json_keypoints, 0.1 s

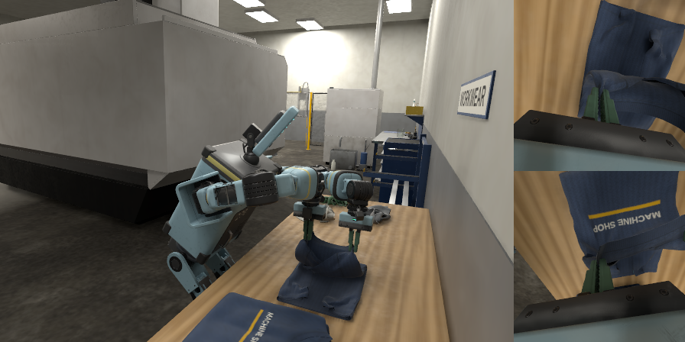R 427 -126 966, 0 -10 -99, 100 0 0, 3. L 591 -115 949, 0 -15 -99, -100 1 0, 7. Base. Camera 718 -1249 1449, -40 89 -20, 91 41 2
{"right": {"points": [426.9, -113.8, 1085.8, 415.1, -126.3, 966.5, 438.5, -126.4, 966.5]}, "left": {"points": [591.2, -96.9, 1068.1, 577.8, -114.6, 949.4, 604.4, -115.0, 949.5]}, "base": [0.0, 0.0, 0.000]}

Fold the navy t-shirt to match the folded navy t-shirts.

{"right": {"points": [426.8, -113.1, 1085.9, 416.6, -125.7, 966.6, 436.7, -125.8, 966.6]}, "left": {"points": [591.1, -96.0, 1068.2, 577.4, -114.1, 949.6, 604.9, -114.4, 949.6]}, "base": [0.0, -19.8, -0.001]}
